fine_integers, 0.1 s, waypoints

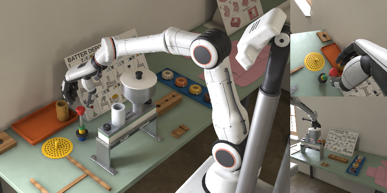R 696 78 206, 0 0 -100, 93 37 0, 51, tips 22 31 176, 30 103 178, 6 103 178, -18 104 173, -39 107 155. Base. Camera -333 1040 1276, 48 -65 -60, -79 -61 3
69569,7846,20633,-17647,-25960,34,5109,2164,3054,17638,2980,10254,17761,564,10332,17764,-1770,10378,17266,-3944,10719,15478,0,0,0

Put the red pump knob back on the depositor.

69608,7730,20662,-17730,-26026,-75,5071,2178,3011,17644,2977,10273,17764,566,10363,17764,-1773,10368,17268,-3939,10799,15506,42,33,0
